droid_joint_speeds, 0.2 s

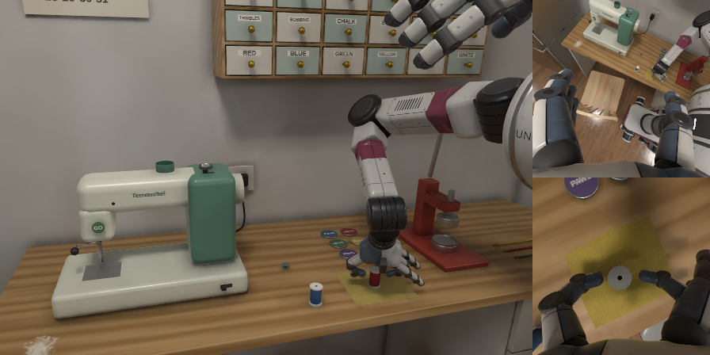R joints 65 75 69 137 52 93 94, 209 -402 28, -23 -41 -88, -92 38 6, 47, tips 0 -34 129, 23 100 131, 0 31 130, -23 100 131. L joints 147 48 76 110 -38 -56 83, 432 52 577, 21 -70 -68, -93 -35 8, 126, tips 0 76 145, 23 -74 147, 0 -74 147, -23 -74 147. Torso joints 227. Camera 716 392 555, -26 -92 -30, -96 27 1

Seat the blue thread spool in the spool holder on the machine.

[0.27, 0.16, 0.10, 0.31, 0.19, 0.28, -0.19, 0.63, 0.000, 0.000, 0.000, 0.000, 0.005, -0.001, 0.000, 0.000, 0.000, 0.000, 0.005, -0.005, 0.00, 0.00, 0.00, 0.00, 0.00, 0.00, 0.00, 0.00, 0.000, 0.000, 0.000, 0.000, 0.000, 0.000, 0.000, 0.000, 0.000, 0.000, 0.000, 0.000, 0.000]
